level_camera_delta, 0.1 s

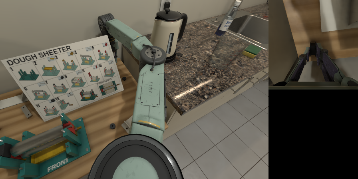R -142 502 644, 0 100 0, -94 0 -34, 18. Base. Head 2 52. Camera 1339, 0 79 62, 100 0 0

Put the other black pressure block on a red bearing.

R505466501500500500491 B500500500
